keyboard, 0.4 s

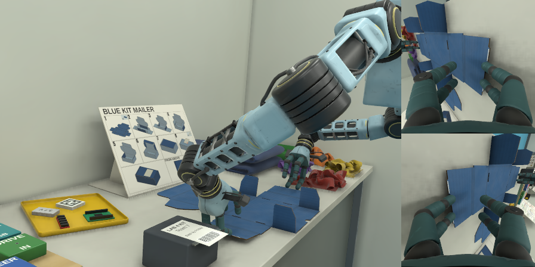R 337 347 1360, -37 71 -59, -38 -70 -60, 41, tips 19 -29 131, 19 28 131, -19 28 131, -19 -33 131. L 86 348 950, 37 72 59, -37 70 -61, 42, tips 18 31 131, 19 -28 131, -19 -28 131, -19 31 131. Base. Camera 392, 1 15 99, 100 -6 0

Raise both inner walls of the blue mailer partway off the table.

R> a4 r25 s8 x1 thumb -1 0 0 ring 0 4 0 L> d5 r26 w7 x5 thumb 0 -3 1 ring 0 -2 0
